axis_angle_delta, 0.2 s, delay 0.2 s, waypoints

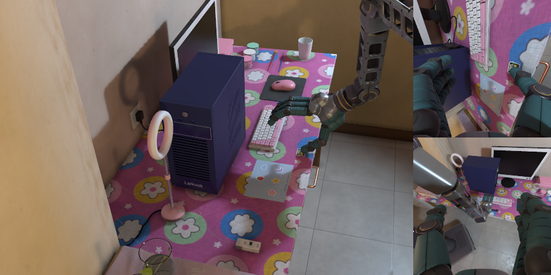R 598 -204 1374, 37 73 -57, 86 -50 -8, 202, tips 0 -119 232, 37 116 235, 0 116 235, -37 116 235. L 790 67 845, 51 52 -68, -49 -48 -73, 159, tips 0 95 232, 37 -93 234, 0 -93 234, -37 -93 234. Camera -458 996 2009, 73 -33 -61, -46 -89 -7

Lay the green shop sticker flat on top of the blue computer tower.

right position: 0.0 0.0 0.0; rotation: -0.79 -0.60 -0.12 0.1; thumb: 0.0 0.0 0.0; index: 0.0 0.0 0.0; middle: 0.0 0.0 0.0
left position: -0.2 -0.1 0.3; rotation: 0.80 -0.59 0.09 1.4; gripper: 16.5; thumb: 0.0 0.6 0.0; index: 0.0 0.0 0.0; middle: 0.0 0.0 0.0; ring: 0.0 0.0 0.0
